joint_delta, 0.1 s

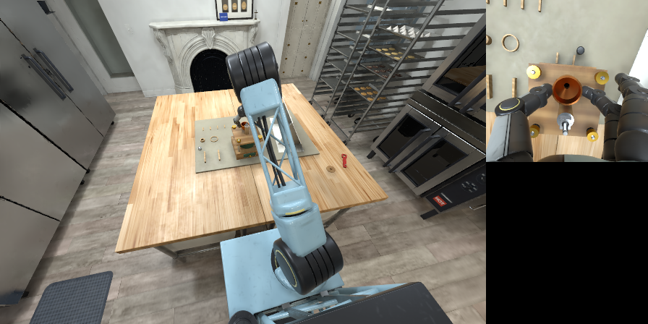R joints -13 44 -23 86 27 41 66, 885 -25 1108, 24 1 -97, 6 -100 0, 49, tips 0 -37 176, 30 95 176, 0 35 178, -30 95 177. Torso joints 645. Base. Camera 15 186 1791, 62 -14 -77, -22 -98 0

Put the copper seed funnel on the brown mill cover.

R501501501501501498498485t500514497i500500500m500479495r500500500 B500500500
